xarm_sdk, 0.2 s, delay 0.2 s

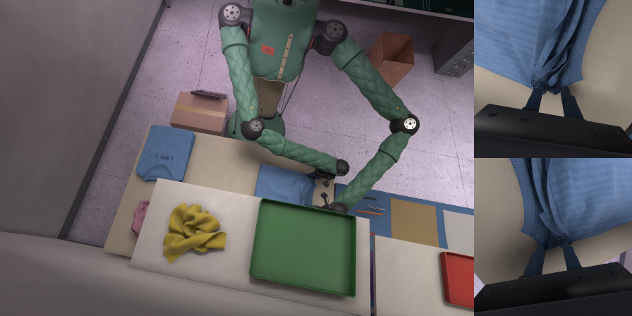R 620 358 40, -1 -38 -92, 0 -92 38, 34. L 843 349 40, 0 -39 -92, 0 92 -39, 34. Camera 1159 -47 1434, -38 -3 -93, -18 98 4
right.set_servo_cartesian([619.6, 358.2, 39.6, 157.7, 0.3, -0.2])
right.set_gripper_position(261)
left.set_servo_cartesian([843.3, 349.2, 40.2, -157.3, 0.1, 179.8])
left.set_gripper_position(264)

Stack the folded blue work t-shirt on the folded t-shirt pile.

right.set_servo_cartesian([617.9, 375.0, 57.4, 163.6, -1.5, 0.3])
left.set_servo_cartesian([841.2, 367.5, 58.1, -163.5, 1.9, 180.1])
